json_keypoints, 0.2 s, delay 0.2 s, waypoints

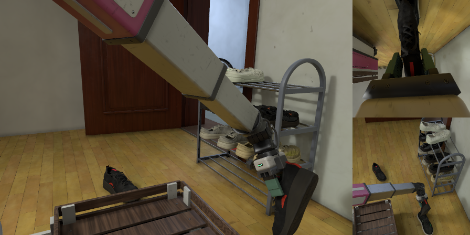R 712 155 266, 10 -54 -83, 99 16 1, 46. Camera 129 -319 640, 42 88 -23, 90 -43 1
{"arm": {"points": [699.9, 220.3, 365.8, 679.3, 149.7, 265.5, 744.1, 160.3, 266.1]}}

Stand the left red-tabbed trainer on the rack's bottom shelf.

{"arm": {"points": [702.1, 225.0, 345.7, 685.4, 154.9, 245.5, 742.3, 164.2, 246.1]}}
